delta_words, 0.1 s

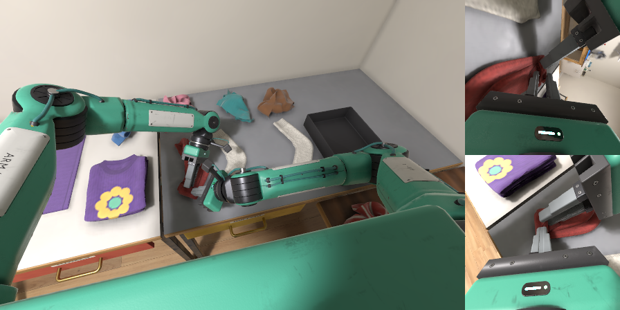R -116 587 278, -72 64 25, 32 -1 95, 0. L -140 581 305, -26 57 -78, -18 -82 -54, 16. Base. Head -12 54. Camera 1412, 0 81 59, 100 0 0

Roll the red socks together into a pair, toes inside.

R right 0 tipaway 0 open 1 L up 3 tipaway 1 open 3 B500500500
